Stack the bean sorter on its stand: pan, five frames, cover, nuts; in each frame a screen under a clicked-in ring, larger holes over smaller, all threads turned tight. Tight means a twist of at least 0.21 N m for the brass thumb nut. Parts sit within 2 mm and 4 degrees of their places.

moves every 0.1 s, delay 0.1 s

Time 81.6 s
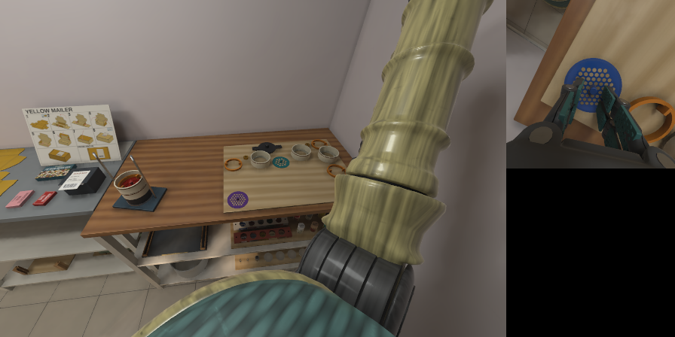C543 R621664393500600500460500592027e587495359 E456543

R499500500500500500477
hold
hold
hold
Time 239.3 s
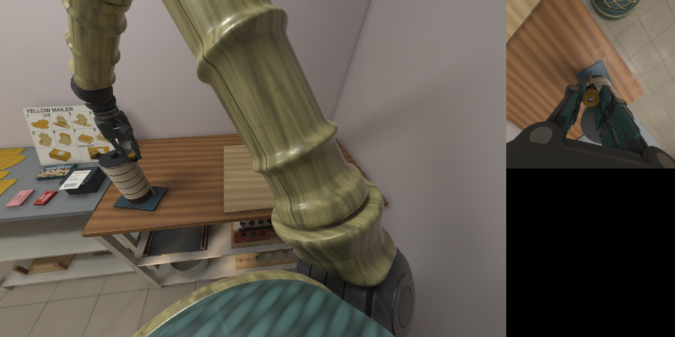C543 R396605380500600500412500453024e475478321 E456543

R499500499500552500500
R499500499500552500500
R499500499500550500500e483504479
R499500499500547499500e494502494
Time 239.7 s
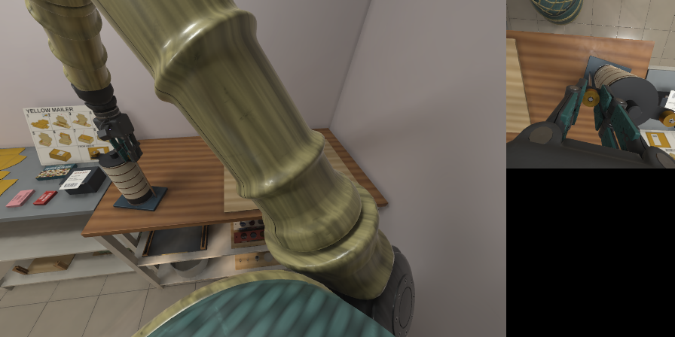C543 R396605381499600500405499531024e465479309 E456543

R499500499500545500500e499501499
R500499499499545500500e500500500
R499499499499545500500e500500500
R499499499500546500500e500500500
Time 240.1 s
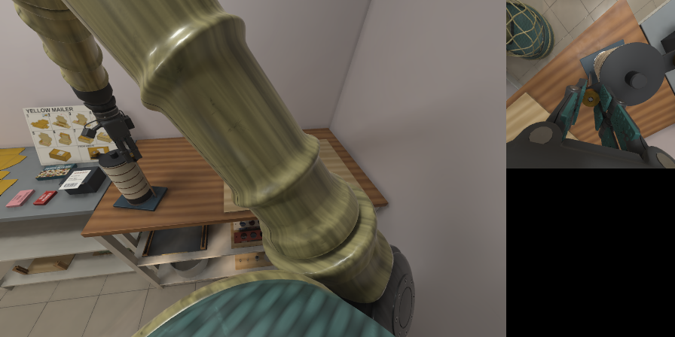C543 R396605380500600500447500585024e465479308 E456543

R500499499500546500500e501500501
R500499499500546501500e501499501
R500499499500544501500e502499502
R500499500500530500500e502499503
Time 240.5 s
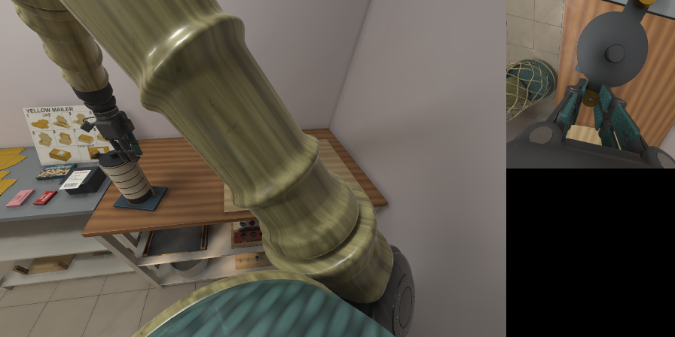C543 R396605380500600500514500599024e465479308 E456543

hold
R500499499500502500500
hold
R500499499500500500512
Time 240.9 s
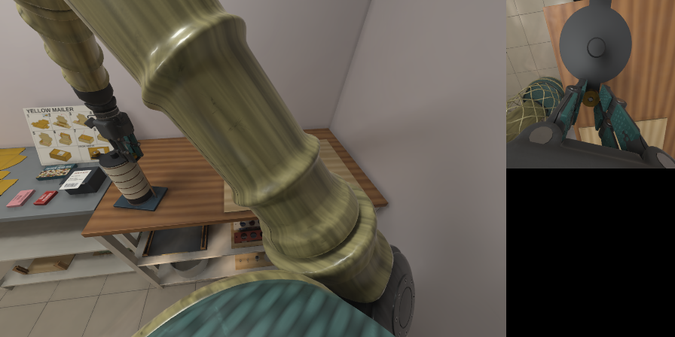C543 R396605380500600500532500595024e465479308 E456543

hold
hold
R500500500
R500500500500498500500
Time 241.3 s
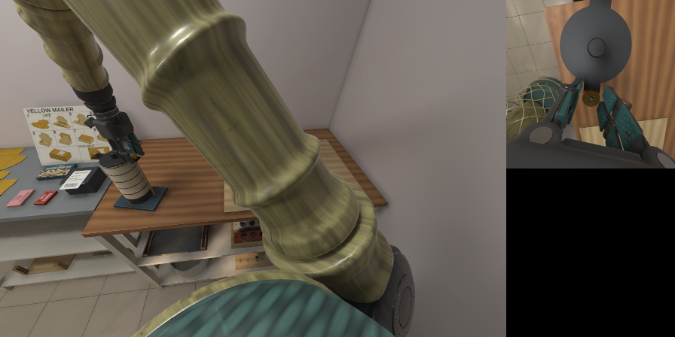C543 R396605380500600500532500595037e465479308 E456543

R500500500500481500500
R500498500500460500500
R501498500500449500500e527495534
R501499500500446500500
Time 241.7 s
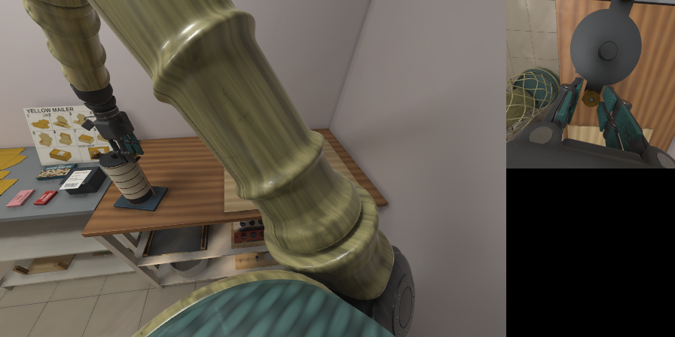C543 R396605380500600500492500600037e472478317 E456543

R500500500500446500500
R499499500500446500500e526504537
R499499500500447500500
R500500500500447500500
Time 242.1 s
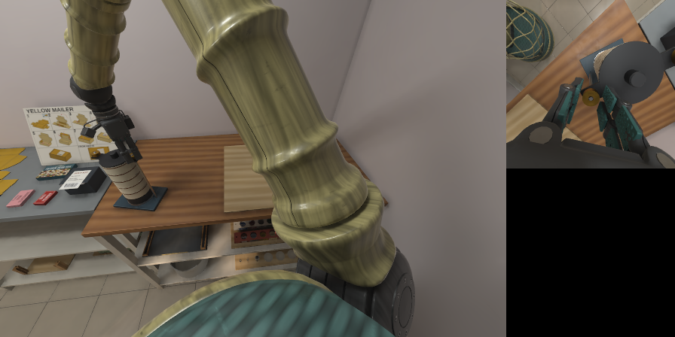C543 R396605381500600500421500562037e484479333 E456543

R500501500500447500500e524511537
R499500499500446500500
R499500500500447500500
R500500500500447500500e520517534
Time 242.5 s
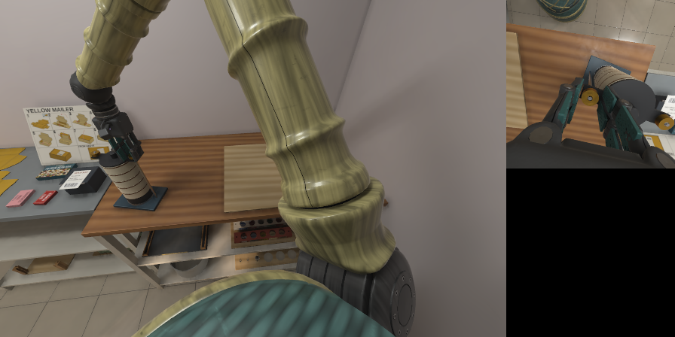C543 R396605380500600500401500484037e493484347 E456543

R500499500500446500500
R500500500500447500500e518520531
R500500499500447500500
R500500499500447500500e515521527
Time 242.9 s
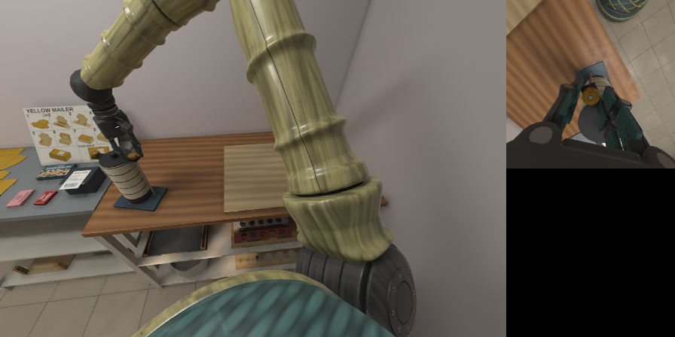C543 R396605380500600500444500417037e502492361 E456543

R500500499500446500500
R500500500501446500500e512523524
R500500500501447500500
R500500500500446500500e510522521
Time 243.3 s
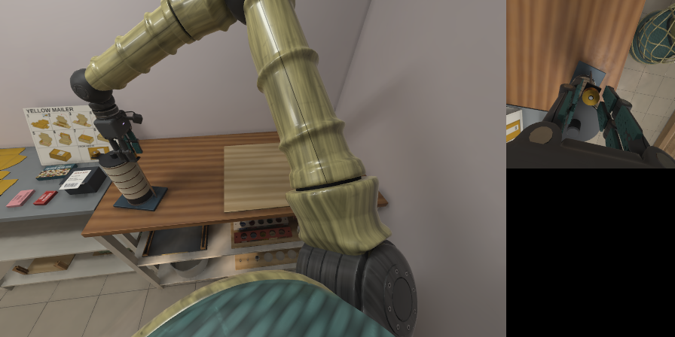C543 R396605380500600500523500403037e507501371 E456543

R500500499500446500500
R500500499500447499500e507522517
R500500499501446499500
R500500500501446500500e507521515
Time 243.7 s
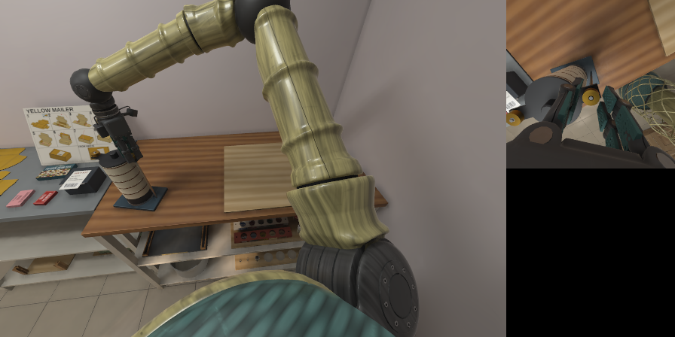C543 R396605380500600500587500451037e511511379 E456543

R500500500500446500500
R500500500500447500500
R500500499500447500500e505518511
R500500498500448500500
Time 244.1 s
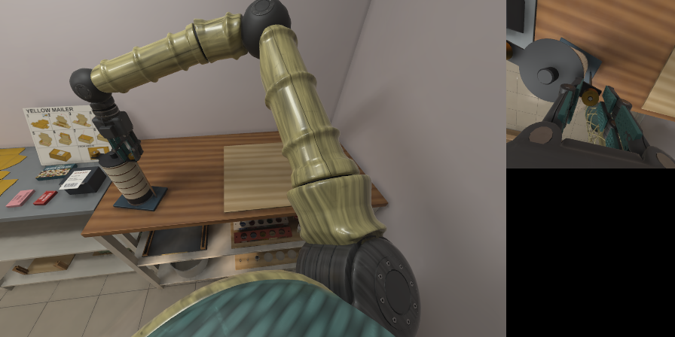C543 R396605380500600500595500530037e513519384 E456543

R500500500500449500500e503517510
R500500500500448500500
R500500500501462500500e502512506
R500500499501483500500
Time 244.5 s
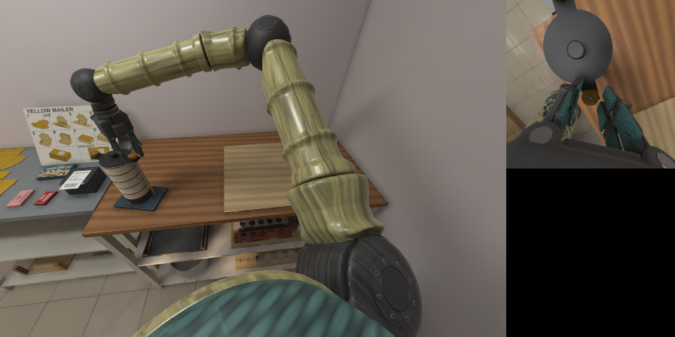C543 R396605380500600500548500588037e515525388 E456543

R500499499500497500500
hold
R500500500500500500485
hold
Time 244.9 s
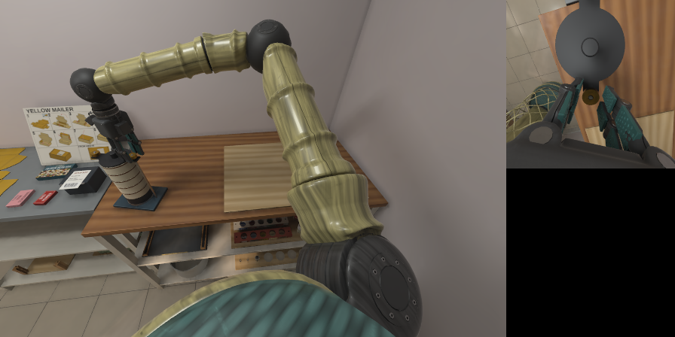C543 R396605380500600500542500591036e515526388 E456543

hold
hold
R500500500500501500500
R500500500500514500500
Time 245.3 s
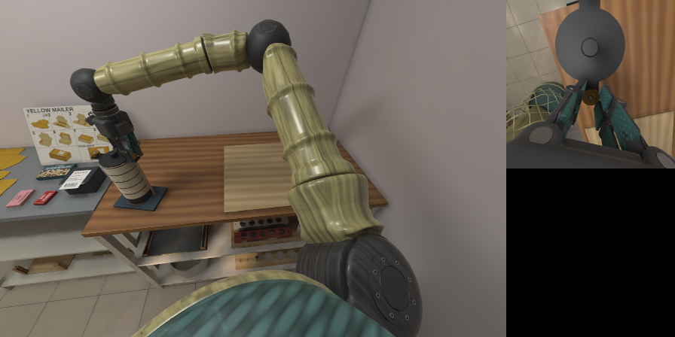C543 R396605380500600500542500591025e515526388 E456543

R500499500500535500500e498490495
R500499500500549500500
R500499500499553500500
R500499500500553500500e496483490
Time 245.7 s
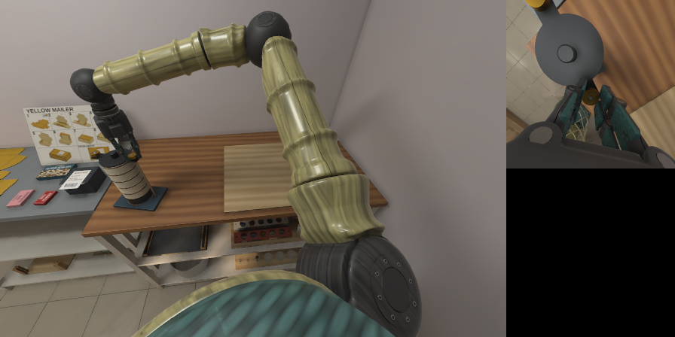C543 R396605380500600499588500547025e514520385 E456543

R500499500500552500500
R500499500500552500500e495482489
R499499500500554500500
R499499500500555500500e493480485
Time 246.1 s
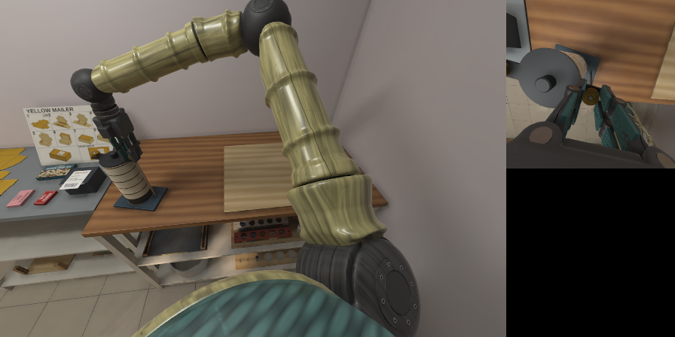C543 R396605380500600500595500469025e511512380 E456543

R499499500500554500500
R499499500500554500500e492479483
R499499500500555500500
R499500500500555500500e489478480
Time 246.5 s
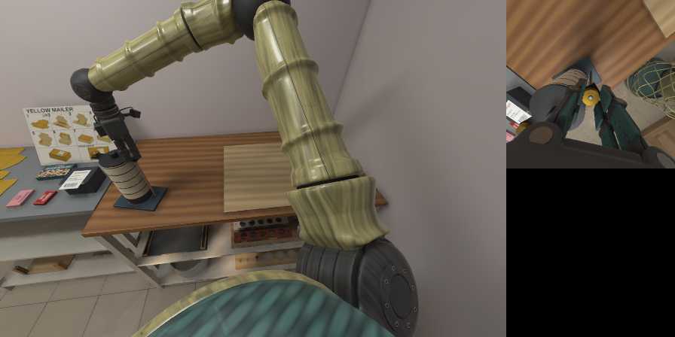C543 R396605380499600500541500409025e508503373 E456543

R499500500500555499500
R499500500500555499500e486478476
R499500500500555500500
R499500500501555500500e485478473
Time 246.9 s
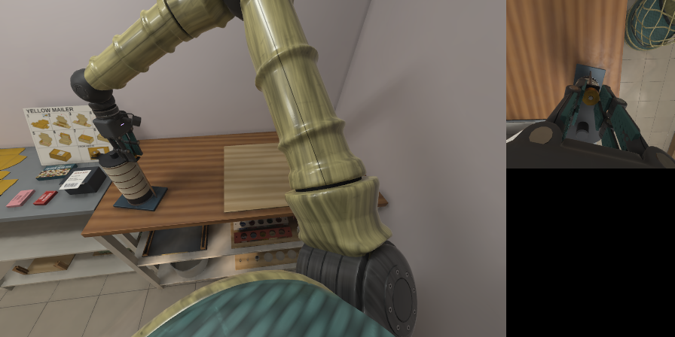C543 R396605380500600499459499409025e503494363 E456543

R499500499500555500500
R499500499500555500500
R499500499500555500500e480481467
R499500499500555499500
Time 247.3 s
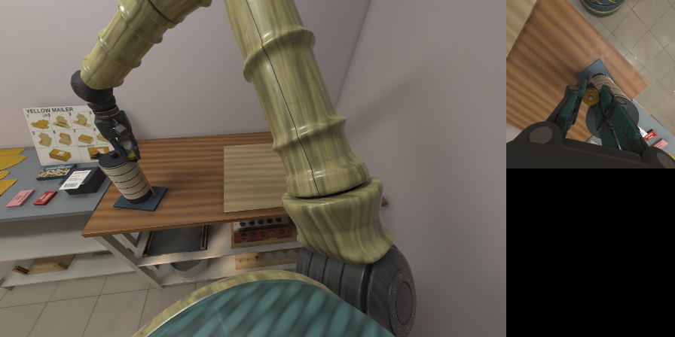C543 R396605380499600500405499469025e495485350 E456543

R500500499500554499500e478485466
R500499499500554500500
R500499499500555500500
R500499499500555499500e474491463
